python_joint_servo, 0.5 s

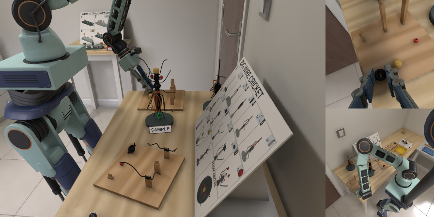R joints -29 61 37 130 69 -65 168, 327 273 44, 56 -10 -82, -17 -99 0, 25. Torso joints 427. Base. Camera 532 -727 489, -12 86 -49, 99 12 -5
arm.servo_j([-0.502, 1.058, 0.645, 2.269, 1.199, -1.135, 2.924])
arm.gripper.move(0.025)
torso.move(0.427)
base.move(0.000, 0.000, 0.000)

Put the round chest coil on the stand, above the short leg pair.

arm.servo_j([-0.494, 1.026, 0.661, 2.283, 1.223, -1.129, 2.908])
arm.gripper.move(0.001)
